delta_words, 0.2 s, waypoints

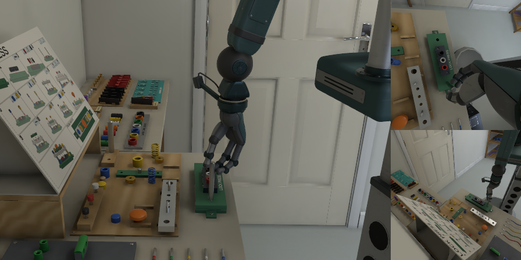R 53 451 916, -48 80 -36, 64 60 48, 22, tips 15 28 124, 24 66 125, 6 66 125. Base. Camera 558, 1 37 93, 100 -3 0

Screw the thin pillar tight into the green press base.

R left 1 up 1 away 1 ccw 26 close 1t500500500i500501500m500501500 B500500500
